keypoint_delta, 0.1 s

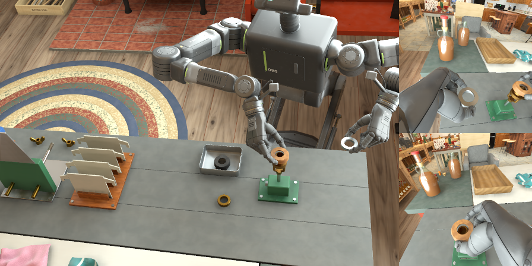R 124 1129 921, 60 74 -30, -46 0 -89, 32, tips 15 15 124, 15 79 125, 6 45 64, -10 43 56, -22 41 52. L 336 1098 918, -67 74 -1, 0 0 100, 26, tips 15 -19 124, 16 -75 125, 6 -45 62, -10 -43 56, -22 -42 51. Camera 1329, -8 74 67, 99 10 0

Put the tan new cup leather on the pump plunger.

R500524500493500487507500513t501508499i501492499m500500500r500500500l500500500 L500500500500499485500499515t501488498i501512498m500500500r500501500l501501500
